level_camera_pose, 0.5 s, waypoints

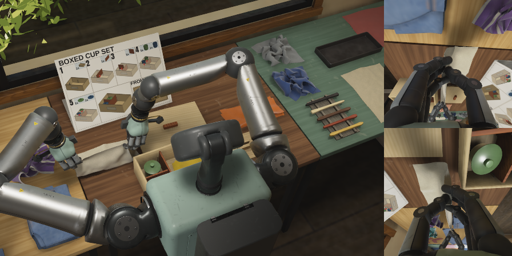R -142 1418 1051, -22 97 -6, 42 4 -91, 0, tips 0 -5 146, 23 -3 145, 0 12 149, -23 -1 145. L -338 1417 965, 18 97 15, -44 -6 90, 0, tips 0 1 143, 23 -1 145, 0 -11 149, -23 -1 145. Base. Camera 1554, 4 78 62, 100 -5 0
R465855513478597494542504409000t500500500i500500500m500500500r500500500 L415854491518597515456494590000t500500500i500500500m500500500r500500500 B500500500

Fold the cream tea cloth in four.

R465856512479598494543504410000t500510495m500488495r500500499 L416856490518598513456496590000t500495497i500499500m500510497
